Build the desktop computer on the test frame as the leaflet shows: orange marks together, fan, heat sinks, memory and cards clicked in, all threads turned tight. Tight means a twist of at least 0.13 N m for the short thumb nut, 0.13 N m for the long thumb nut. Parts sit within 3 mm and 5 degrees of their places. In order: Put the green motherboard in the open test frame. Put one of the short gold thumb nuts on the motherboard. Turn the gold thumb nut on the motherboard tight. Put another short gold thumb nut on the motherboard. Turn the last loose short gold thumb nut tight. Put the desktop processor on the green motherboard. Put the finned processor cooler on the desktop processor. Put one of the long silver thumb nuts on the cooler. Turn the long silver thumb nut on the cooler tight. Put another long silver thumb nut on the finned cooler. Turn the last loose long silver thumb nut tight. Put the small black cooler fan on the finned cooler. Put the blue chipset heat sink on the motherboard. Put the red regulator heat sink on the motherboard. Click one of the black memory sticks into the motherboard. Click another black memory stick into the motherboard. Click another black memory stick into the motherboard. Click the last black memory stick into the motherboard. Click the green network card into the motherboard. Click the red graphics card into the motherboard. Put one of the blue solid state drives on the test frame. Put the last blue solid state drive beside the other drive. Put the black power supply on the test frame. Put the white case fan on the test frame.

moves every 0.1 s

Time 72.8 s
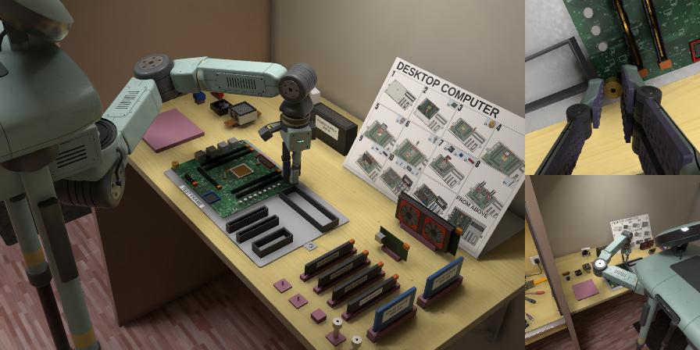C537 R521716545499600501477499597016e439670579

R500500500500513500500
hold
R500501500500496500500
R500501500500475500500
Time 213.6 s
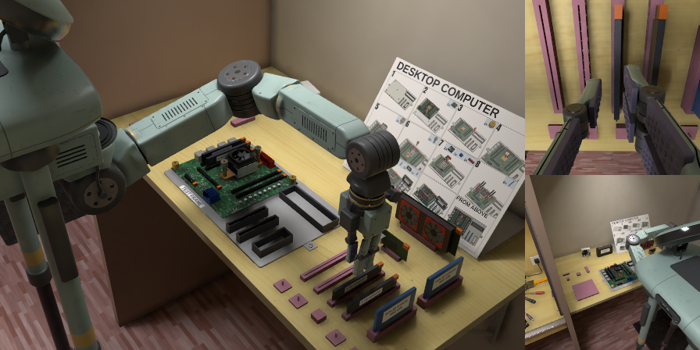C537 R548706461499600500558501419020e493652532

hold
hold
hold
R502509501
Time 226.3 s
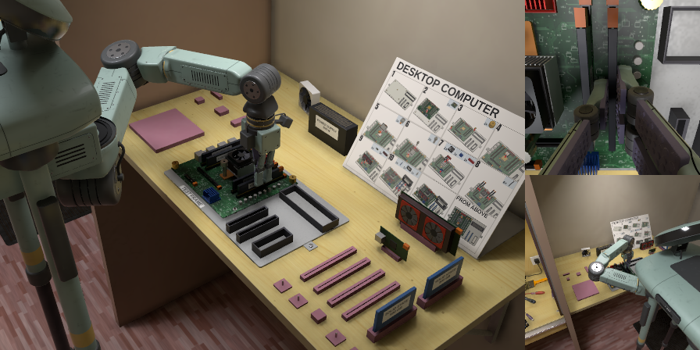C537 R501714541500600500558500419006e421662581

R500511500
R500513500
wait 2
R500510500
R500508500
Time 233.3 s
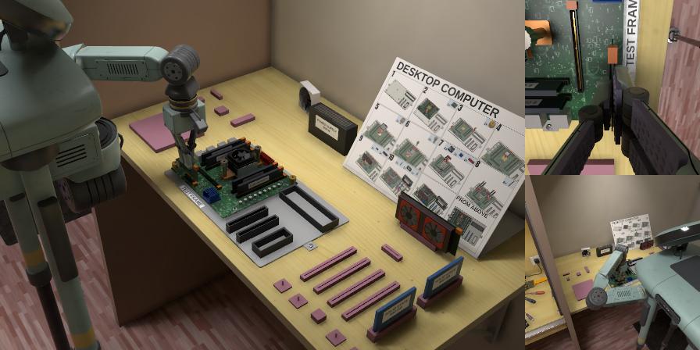C537 R458706548500600500419500442000e372661569

R500504500499499500500
R500504500
R500504501
R500504500
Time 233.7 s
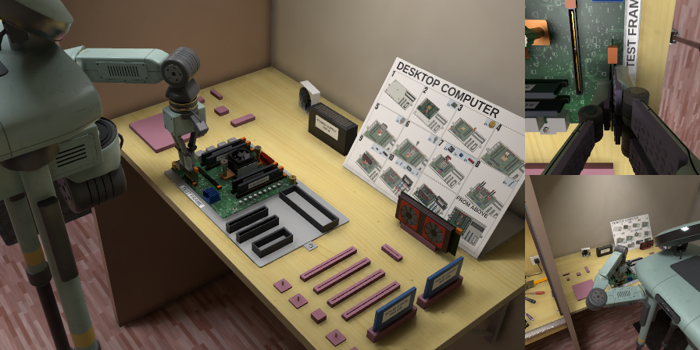C537 R458708548500600499419499441000e371662569

R500504500
R500504500
R500505500
R500507500
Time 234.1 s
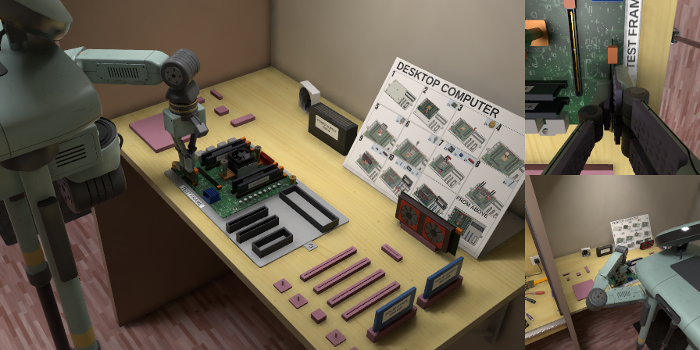C537 R458709548500600500419500441000e371663569

R500510500
R500512500
R500514500
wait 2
R500511500
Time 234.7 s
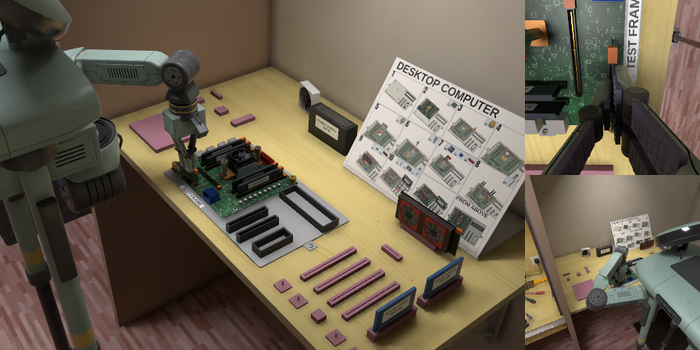C537 R458709548500600500419500441000e371663569

R500508500
R500505500
R500502500499500500510
R500502500499500500507
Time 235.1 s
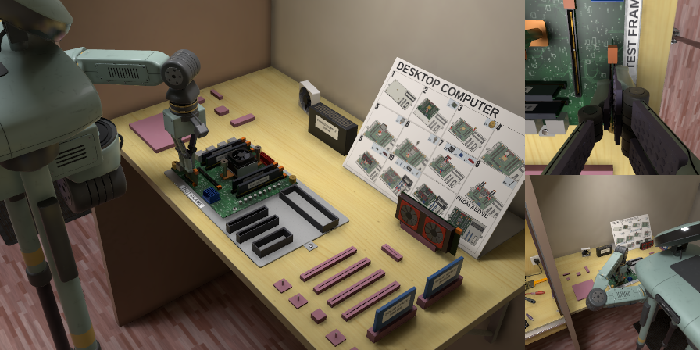C537 R458709548500600500419499441004e371663569

hold
R500500500500500500500
R500497500
R501489500
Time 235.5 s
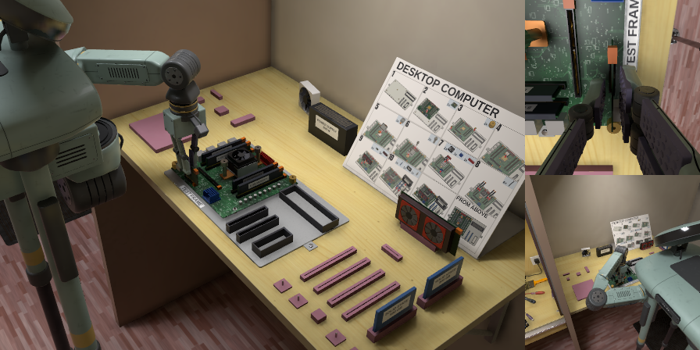C537 R458709548499600500419499441013e371663569

R505480499500500500516
R521477493
R538480486
R552486482
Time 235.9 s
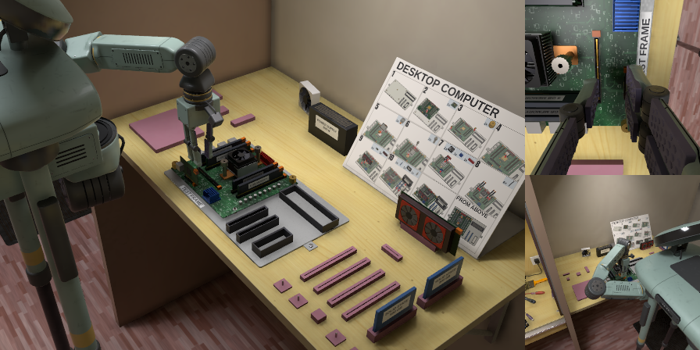C537 R469699544499600500419499441029e382655572

R558492480
R559495479
R561495478
R561495478e570496502
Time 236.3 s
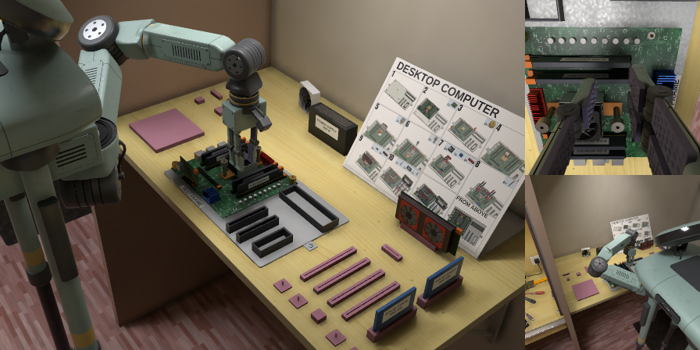C537 R495697535499600500419499441029e412645576

R560495479e569504499
R561496479
R560496479
R560496479
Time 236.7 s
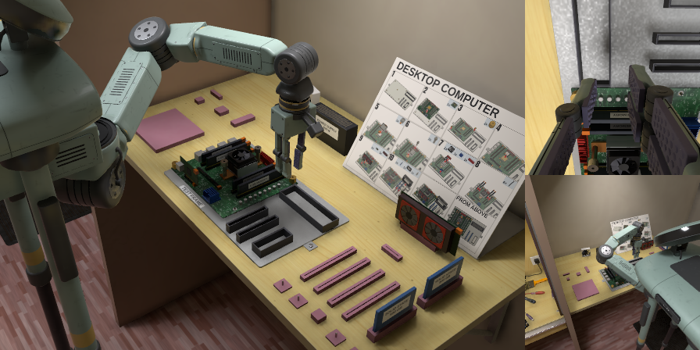C537 R521695525498600499419498441029e441644572

R559496480
R561496479
R561496479
R561495479
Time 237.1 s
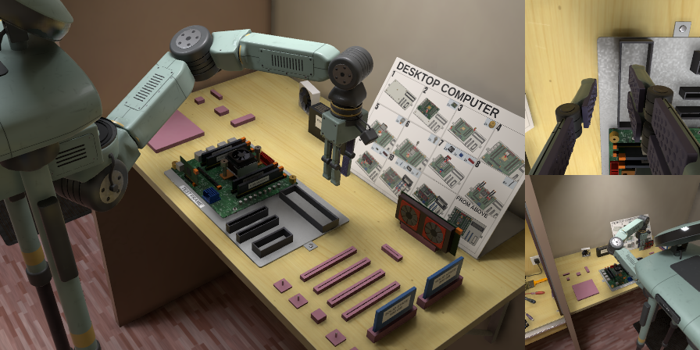C537 R547692515498600499419498441029e466644560

R561496480
R561496480501501498500
R559497480
R554499482
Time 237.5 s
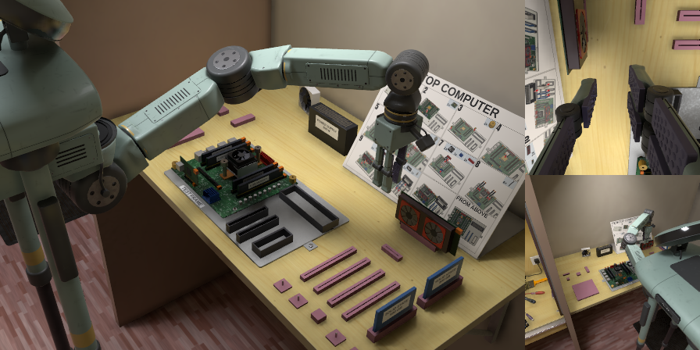C537 R572690506499600499419499442029e487647539

R549503484
R540509488
R527517492
R515518497
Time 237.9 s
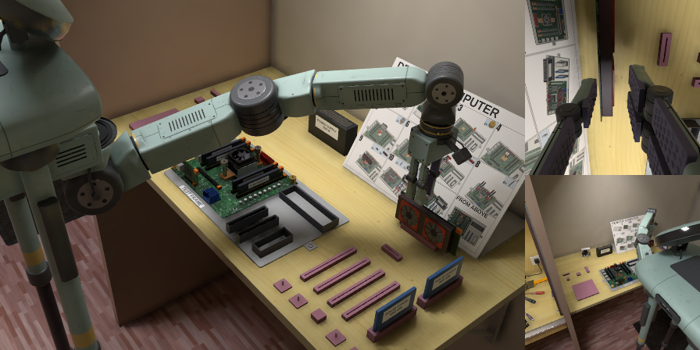C537 R586695501499600500419499442029e499652517

R506511501
hold
hold
hold
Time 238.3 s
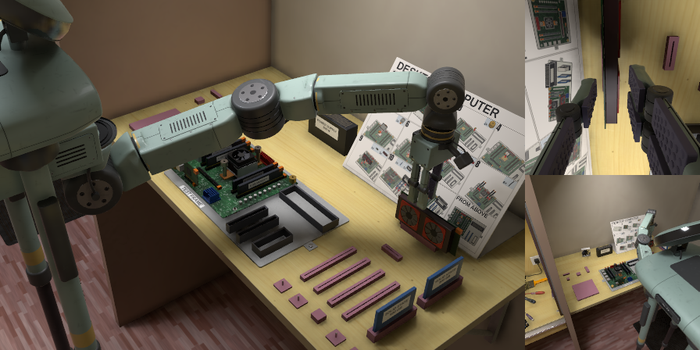C537 R587696501500600500419500442029e500654516

R500509501
R501518502
R501523502
R500522501
